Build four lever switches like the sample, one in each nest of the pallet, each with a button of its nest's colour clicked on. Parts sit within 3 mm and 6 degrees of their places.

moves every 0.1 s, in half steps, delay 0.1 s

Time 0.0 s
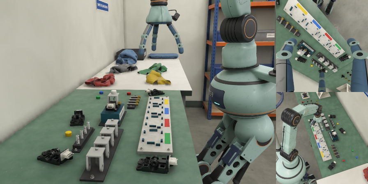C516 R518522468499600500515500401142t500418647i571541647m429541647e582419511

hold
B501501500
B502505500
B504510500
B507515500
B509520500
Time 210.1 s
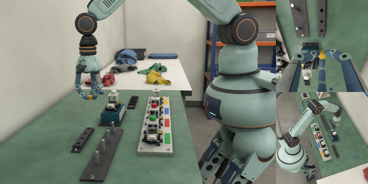C516 R458561461499600499419500558016t500485646i514508646m486509646e526447476

R581488585
R580494587
R580496587
R581500585
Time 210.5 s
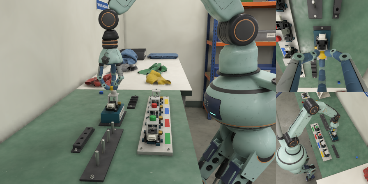C516 R475558479499600499419500558016t500485646i514508646m486509646e537435485

R581502583
R581504583
R581504585m515490491
R581508585
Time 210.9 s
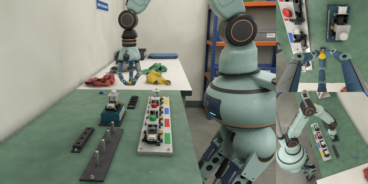C516 R492558498499600499419500558016t500485646i514508646m486509646e547428492

R579512583
R579518583
R572524577
R563530568
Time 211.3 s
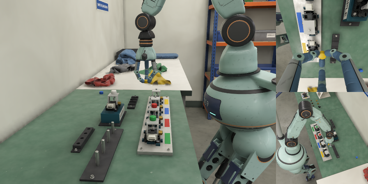C516 R510561516500600499419500558016t500485646i514508646m486508646e553425499

R546534549
R529534531
R513526517
R505514505
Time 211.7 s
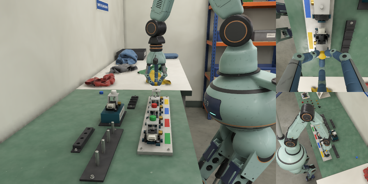C516 R520568527500600499419500558016t500485646i514508646m486508646e551427506

R502506500
R500502500
hold
hold
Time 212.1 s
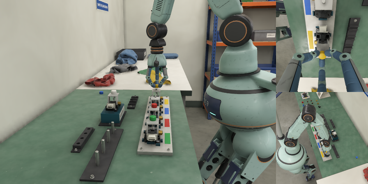C516 R521570528500600500418500558016t500485646i514508646m486508646e549428508

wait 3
R498504502
R497508504
R497510504
R500508502
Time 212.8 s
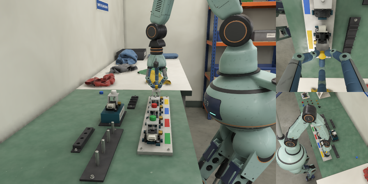C516 R520571529500600500419500558016t500485646i514508646m486508646e549428508

R500506500
R500504500
R500504500
hold
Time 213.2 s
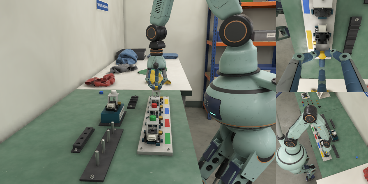C516 R520572529500600500418500558016t500485646i514508646m486508646e547429509

R500502500
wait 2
Rt500509496i490493495m511492494
Rt500503499i496498499m504497498
Rt500499500i501501500m499501500
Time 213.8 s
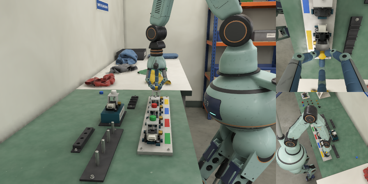C516 R520573529500600500419500558016t500485646i514508646m486508646e547430509

Rt500497500i502502500m497502500
Rt500495500i504502500m496502500
Rt500493500i505503500m495503500
Rt500495500i504502500
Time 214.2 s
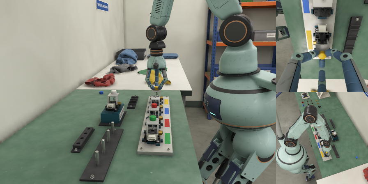C516 R520573529500600500419500558022t500482646i517510646m483510646e547430509

Rm498501500
R500498500
R498492500
R498484500t500504500i497498500m504498500
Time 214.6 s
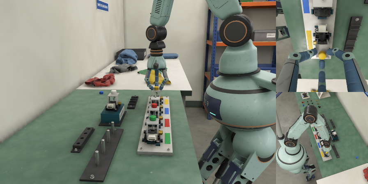C516 R520573529500600500419500558031t500477646i520512646m479512646e547430509

R500482500
R500484500t500504500
Rt500504500i497498500m504498500
Rt500504500i497498500m504498500
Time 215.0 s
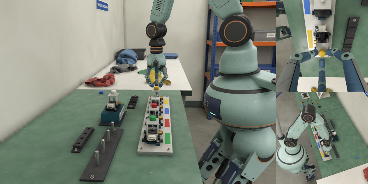C516 R520569529500600500419500558024t500480646i518510646m483510646e550428507

Rt500504500i497498500m504498500
Rt500504500i497498500m504497500
R500502500t500504500i497498500m504497500
R500506500t500504500i497498500m504497500
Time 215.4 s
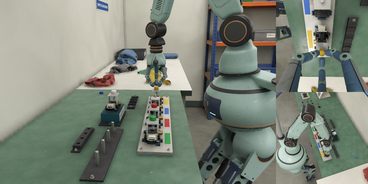C516 R520569529500600500419500558016t500485646i515508646m487508646e550428507

R500510500t500504500i496498500m504498500
R500512500t500504500m504498500
R500514500t500504500i496498500m500501500
R500520500t500501499i498499499m503498498
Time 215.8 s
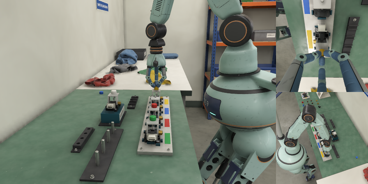C516 R520570529500600500419500558008t500490646i511506646m490506647e549428508

Rt500505496i492495495m509494494
R498518500500500500500t500505497
R498516498t500506497i491494495m511493494
Rt500508497i490494494m512493494
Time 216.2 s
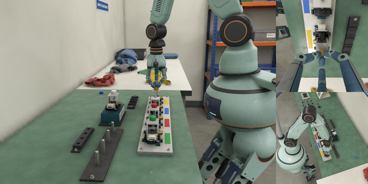C516 R520571529500600500419500558008t500490645i511506646m489506646e548429508

R500514498i489494494
R500510498t500504498i493496496m509495496
R498506498t500498500i499499499m501499499
R498500498t500494501i503501500m496502500
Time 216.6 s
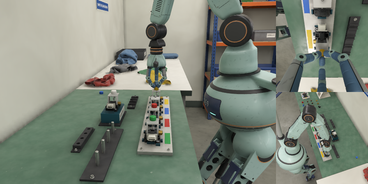C516 R520571529500600500418500558008t500490645i511507646m489506646e549428508

R500494498t500493502i504502501
R500490498t500493502m495503501
R498486502t500492501i506504501m494504501
R484478509t500493500i506504500m494504500
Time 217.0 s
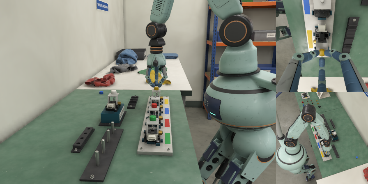C516 R520569529500600500419500558018t500483647i514508646m485508646e550428507

R466474520t500495500i505503500
R439476534
R417482546
R404490552
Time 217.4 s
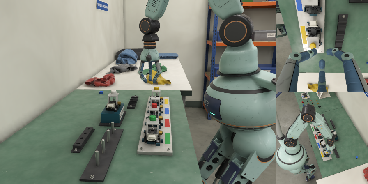C516 R510564534500600500418500558030t500477647i520511647m480512646e550427508

R401494556
R397496557
R399498555
R401502554
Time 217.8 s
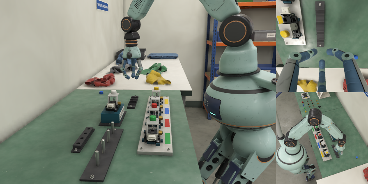C516 R488562546501600500419501558030t500477647i520511647m480512646e541436514

R401506556
R399510557
R399518557
R403528554
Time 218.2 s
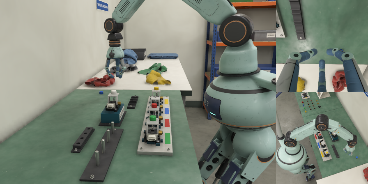C516 R467564558501600500419501558030t500477647i520511647m480512646e529449521

R408538551
R421554543
R439564534
R462562522
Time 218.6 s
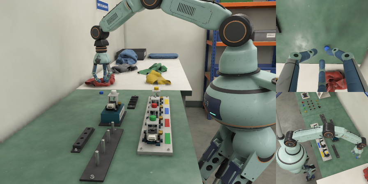C516 R449573568501600500419501558030t500477647i520511647m480512646e518472529

R478552510
R491532503
R496516501500500502500
hold
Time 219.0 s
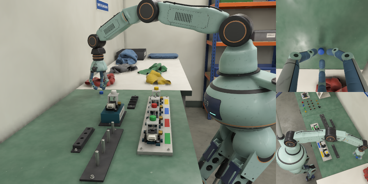C516 R445582570500600500419500558030t500477647i520511647m480512646e515486531

R500502500
hold
hold
hold
hold
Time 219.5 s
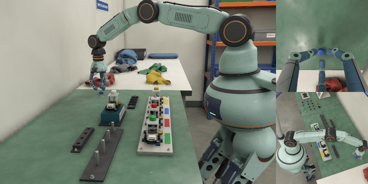C516 R445583570500600500419500558030t500477647i520511647m480512646e515486532

hold
R504508503
R508516503
R508522503
R502522502
R500518500
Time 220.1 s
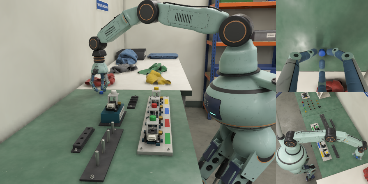C516 R446586571500600500419500558030t500477647i520511647m480512646e515487532

R500512500
R500506500
hold
hold
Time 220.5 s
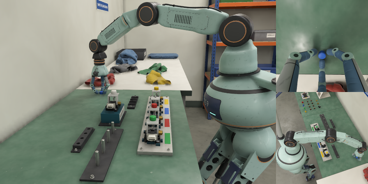C516 R446588571500600500419500558030t500477647i520511647m480512646e514489532

Rt500506499i496498500m508495500
hold
Rt500506500i496497500m504498500
Rt500504500i496497500m503498500
Rt500499500i499499500m501499500
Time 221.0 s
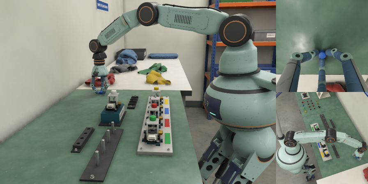C516 R446588571500600500419500558020t500482647i517510647m485509647e514489532

Rt500504498i494496497m507495497
Rt500509495i488493493m513492492
Rt500513494i484491491m517491490
Rt500511495i487493493m513493493
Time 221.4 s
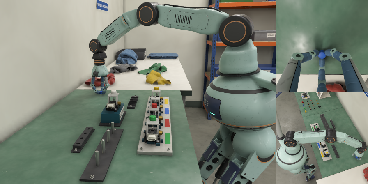C516 R446588571500600500419500558017t500483646i515508646m487507646e514489532

Rt500508497i490495495m510495495
hold
Ri490494495
Rt500508496
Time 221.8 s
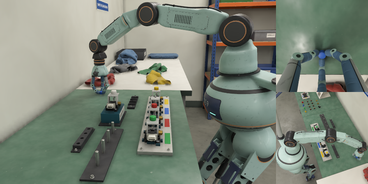C516 R446588571500600500419500558017t500483646i515509646m487507646e514489532

R500496500
R500492500
R505476497
R510454490
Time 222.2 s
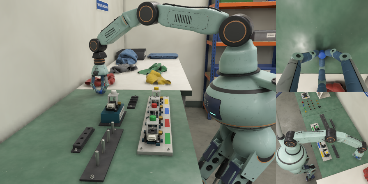C516 R446587571500600500419500558017t500483646i515509646m487507646e514488532

R525436474
R542430455
R560436437
R570452427t500509496i488493494m512493494
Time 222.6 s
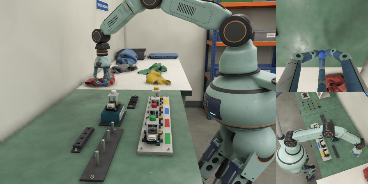C516 R453574564499600500419499558017t500483646i515509646m487507646e518471528

R575466422t500511495i487492493m513492493
R579476418t500512494i485491491m515491491
R581484417
R584490415
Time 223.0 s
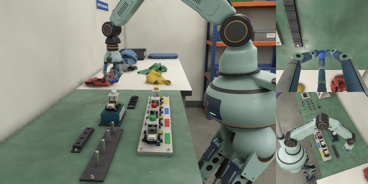C516 R469567547499600500419499558016t500483646i515509646m487507646e527450518

R580496416i486491492
R580498416
R580500416t500510495i488493493m512493493
R580500416t500511495i487492493m514493492
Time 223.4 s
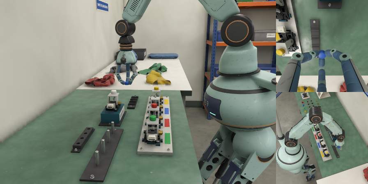C516 R487566528499600500419499558016t500483646i515509646m487507646e537437508

R581502417t500512494i486491492m515492491
R581504417t500510495i488492493m513493493
R579506420t500511495i486491493m514492492
R572506425500500498500t500512495i486491492m515492492
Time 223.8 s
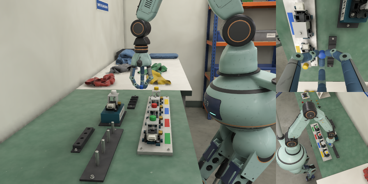C516 R504567510499600500419499558016t500483646i515509646m487507646e545429499

R560510437t500510495i488493493m512493493
R545512453t500509496i489493494m511494494
R529512471t500508497i490494495m510495495
R515508484
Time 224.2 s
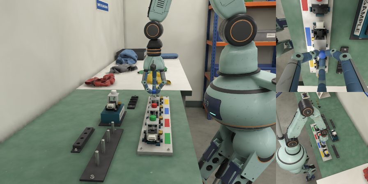C516 R516569498500600501419499558017t500483646i515509646m487507646e549426493

R505506495t500508496
R500502498
hold
hold
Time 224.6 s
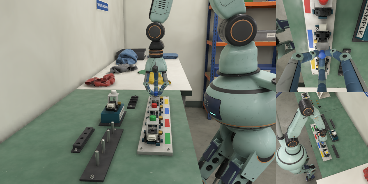C516 R517570497500600500419500558017t500483646i515509646m487507646e549427492

hold
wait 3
R498504502
R497508504
R498508502
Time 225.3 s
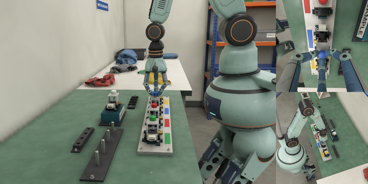C516 R517571497500600500418500558017t500483646i515509646m487507646e549427492

R498506500
R500506500
R500506500
R500504500
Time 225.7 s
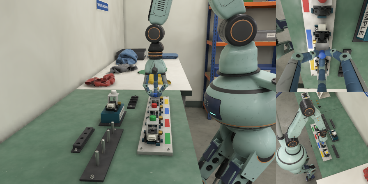C516 R517572497500600500419500558017t500483646i515509646m487507646e547428493

R500504500
hold
hold
Rm510494494
R500500500
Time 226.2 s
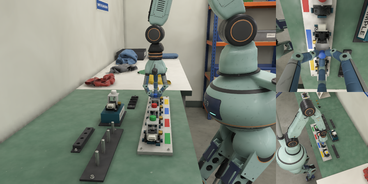C516 R517573497500600500419500558017t500483646i515509646m487507646e546428493

Rt500506497i493495496m507495496
Rt500502499i498498499m503498499
Rt500499500i501501500m499501500
Rt500497500i503502500m497502500
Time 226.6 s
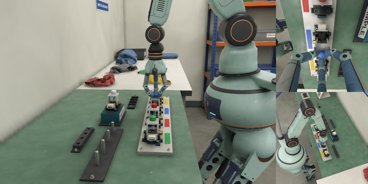C516 R517573497500600500419500558018t500482646i516509646m487507646e546428493

Rt500496500i504502500m496502500
Rm497502500
Ri502501500m496503500
Rt500499500m497502500
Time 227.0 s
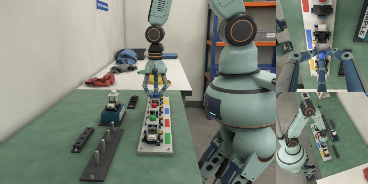C516 R517573497500600500419500558026t500478646i519511646m483509646e546428493

Ri501501500m497502500
R500492498t500499501
R500484498t500503501i496498501m503498501
R500482498i496498500
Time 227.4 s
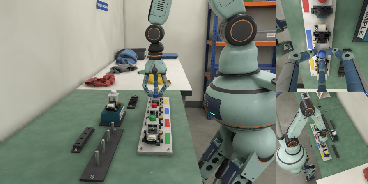C516 R517571497500600500419500558030t500477646i520512646m480512646e547428492

R498486498t500505500i496498500m504498500
R498492498t500506500i495497500m505497500
Rt500505500m505497500
Rt500505500i496498500m505497500
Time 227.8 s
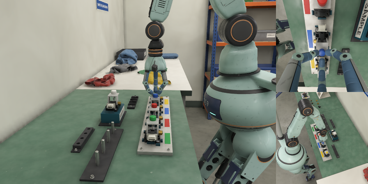C516 R517569497500600500419500558018t500484647i515509647m485509647e550426492

Rt500505500i495497500m505497500
R500502500t500505500i495497500m505497500
R500506500t500505500i495497500m505497500
R500510500t500505500i495497500m506497500
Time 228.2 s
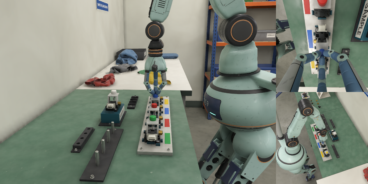C516 R517569497500600500419500558006t500489647i510506647m490506647e550426492

R500514500t500505500i499500500m502499499
R502520500t500503498i495497497m506497497
R500522500t500506496i492495495m510495494
R500522500
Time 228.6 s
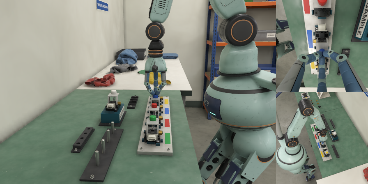C516 R517570497500600500419500558005t500491647i510506647m490506648e549426492

hold
Rm510495495
hold
Rt500506497
R500516498t500503498i495497497m506497496
R500512498t500497499i500501499m500501498
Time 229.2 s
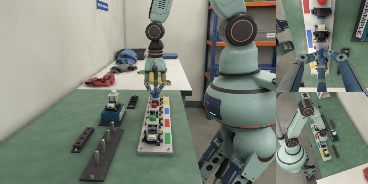C516 R517570497500600500419500558005t500491647i510505647m490505647e549427492

R500506498t500493500i504503500m496503499
R500498500t500492501i505503501m495504500
R500486500t500494501i505503501m495504501
R500474500t500494500i506503500m494504500
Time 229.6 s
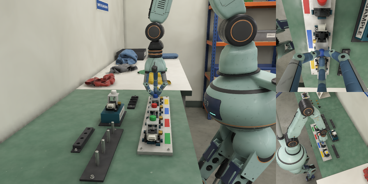C516 R517570497500600500419500558015t500484647i513508647m487508646e549427492

R502458500t500484500i514508500m486508500
R500440500t500473500i524514500m477513500
R500428500t500465500i531518500m469518500
R500424500t500462500i534520500m466520500
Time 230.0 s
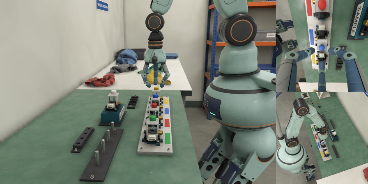C516 R517559497500600500419500558053t500464647i529517647m471517647e558422491

R500422500t500462499i535520499m465520499
R500426500498500500500t500471499i527516499m473515499
R498440500m484509499
R498456500
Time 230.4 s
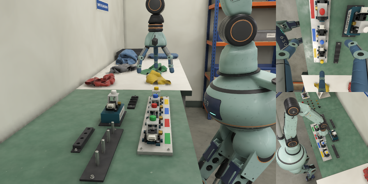C516 R517543497499600499419500558142t500420647i568539647m432539647e574416490

R500474500
R500486500t500501500
Rt500501500
hold
